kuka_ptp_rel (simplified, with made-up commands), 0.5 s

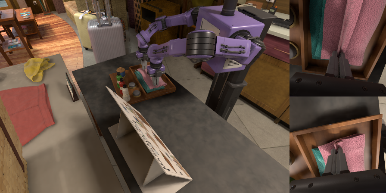R joints 64 46 107 110 -68 -115 -2, 461 -159 54, 0 0 -100, -98 -19 0, 4. L joints 111 19 57 108 84 71 -19, 422 35 53, 0 0 -100, -98 -20 0, 7. Torso joints 740. Base. Camera 608 802 673, -11 -72 -68, -99 17 -2

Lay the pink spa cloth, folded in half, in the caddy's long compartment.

R: PTP_REL {A1 1.39, A2 -3.19, A3 -0.13, A4 -5.55, A5 0.52, A6 -0.31, A7 -2.78}
R: GRIP(29.5)
L: PTP_REL {A1 -0.60, A2 -0.05, A3 -0.07, A4 -4.09, A5 1.31, A6 0.94, A7 -4.35}
L: GRIP(30.2)
